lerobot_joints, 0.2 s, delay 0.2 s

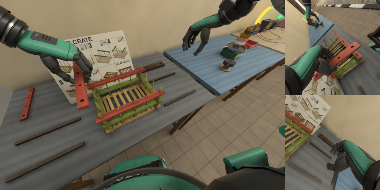R joints 87 81 -58 110 91 -74 9, 490 -330 266, 0 0 -100, 94 34 0, 40, tips 15 19 124, 21 74 125, 4 75 126, -13 75 122, -27 76 110. L joints 104 65 -79 119 117 -69 -28, 402 119 252, 3 -1 -100, -13 99 -1, 20, tips 15 -29 124, 21 -65 125, 4 -64 125, -12 -62 122, -28 -62 109. Torso joints 239. Base. Head -14 44. Camera 134 -19 465, 60 -17 -78, -23 -97 3
{"right_j1.pos": 87.2, "right_j2.pos": 81.3, "right_j3.pos": -58.0, "right_j4.pos": 110.2, "right_j5.pos": 90.5, "right_j6.pos": -74.5, "right_j7.pos": 9.4, "right_grip.pos": 42, "right_thumb_x.pos": 14.8, "right_thumb_y.pos": 19.1, "right_thumb_z.pos": 124.0, "right_index_x.pos": 21.3, "right_index_y.pos": 73.9, "right_index_z.pos": 125.4, "right_middle_x.pos": 3.9, "right_middle_y.pos": 74.6, "right_middle_z.pos": 125.6, "right_ring_x.pos": -12.5, "right_ring_y.pos": 75.3, "right_ring_z.pos": 122.1, "right_little_x.pos": -27.4, "right_little_y.pos": 76.4, "right_little_z.pos": 109.5, "left_j1.pos": 104.5, "left_j2.pos": 64.8, "left_j3.pos": -78.6, "left_j4.pos": 119.2, "left_j5.pos": 117.0, "left_j6.pos": -69.5, "left_j7.pos": -27.8, "left_grip.pos": 21, "left_thumb_x.pos": 14.9, "left_thumb_y.pos": -29.2, "left_thumb_z.pos": 124.2, "left_index_x.pos": 20.8, "left_index_y.pos": -65.1, "left_index_z.pos": 125.1, "left_middle_x.pos": 4.1, "left_middle_y.pos": -63.8, "left_middle_z.pos": 125.3, "left_ring_x.pos": -12.2, "left_ring_y.pos": -62.2, "left_ring_z.pos": 121.9, "left_little_x.pos": -27.6, "left_little_y.pos": -61.6, "left_little_z.pos": 108.9, "t1.pos": 239.4, "forward.pos": 0.0, "left.pos": 0.0, "turn_left.pos": 0.0, "pan.pos": -13.6, "tilt.pos": 44.3}

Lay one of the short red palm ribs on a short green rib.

{"right_j1.pos": 87.2, "right_j2.pos": 81.4, "right_j3.pos": -58.0, "right_j4.pos": 110.2, "right_j5.pos": 90.5, "right_j6.pos": -74.4, "right_j7.pos": 9.4, "right_grip.pos": 42, "right_thumb_x.pos": 14.9, "right_thumb_y.pos": 19.0, "right_thumb_z.pos": 124.0, "right_index_x.pos": 21.2, "right_index_y.pos": 73.3, "right_index_z.pos": 125.4, "right_middle_x.pos": 4.0, "right_middle_y.pos": 74.5, "right_middle_z.pos": 125.6, "right_ring_x.pos": -12.5, "right_ring_y.pos": 75.4, "right_ring_z.pos": 122.0, "right_little_x.pos": -27.3, "right_little_y.pos": 76.6, "right_little_z.pos": 109.5, "left_j1.pos": 101.4, "left_j2.pos": 65.2, "left_j3.pos": -79.9, "left_j4.pos": 120.8, "left_j5.pos": 114.0, "left_j6.pos": -66.4, "left_j7.pos": -28.3, "left_grip.pos": 5, "left_thumb_x.pos": 14.7, "left_thumb_y.pos": -56.2, "left_thumb_z.pos": 114.2, "left_index_x.pos": 20.4, "left_index_y.pos": -50.2, "left_index_z.pos": 120.5, "left_middle_x.pos": 4.1, "left_middle_y.pos": -56.0, "left_middle_z.pos": 122.2, "left_ring_x.pos": -11.5, "left_ring_y.pos": -56.3, "left_ring_z.pos": 119.9, "left_little_x.pos": -27.5, "left_little_y.pos": -61.5, "left_little_z.pos": 108.9, "t1.pos": 239.4, "forward.pos": 0.0, "left.pos": -0.2, "turn_left.pos": 0.0, "pan.pos": -13.5, "tilt.pos": 44.2}
